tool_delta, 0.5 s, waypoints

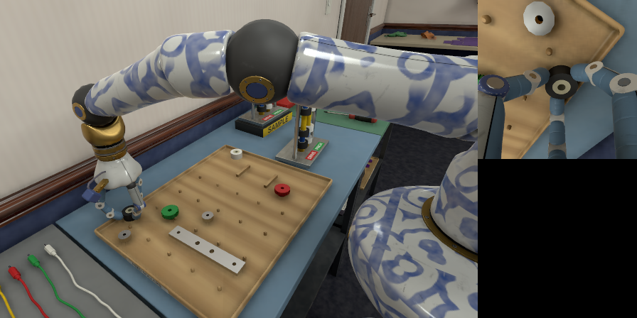R -260 413 463, 0 100 0, -79 1 61, 30, tips 0 -18 146, 22 12 146, -22 12 147. Base. Camera 1220, -2 52 85, 100 4 0

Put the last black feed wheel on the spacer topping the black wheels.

R451481430500500487486t500507497i489495495m512494495 B500500500
